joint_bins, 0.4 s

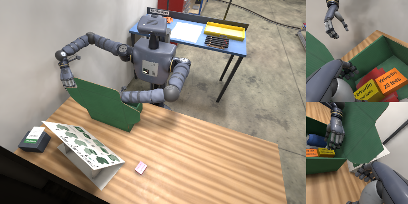R joints 65 102 -61 102 132 -58 -51, 432 -458 191, 15 14 -98, 72 66 21, 64, tips 15 8 124, 21 86 125, 4 86 125, -13 87 122, -28 89 109. L joints 99 5 -106 87 116 -30 -22, 455 -196 109, -1 -17 -99, 1 99 -17, 66, tips 15 -6 125, 21 -88 126, 4 -88 125, -12 -88 122, -28 -90 109. Torso joints 612. Base. Camera 970 329 962, -61 -21 -76, -35 93 2

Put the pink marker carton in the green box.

128 128 129 128 128 127 129 170 128 128 128 128 128 128 128 128 128 128 128 128 128 128 128 155 159 127 166 133 124 143 213 128 128 128 128 128 128 128 128 128 128 128 128 128 129 129 127 128 128 128
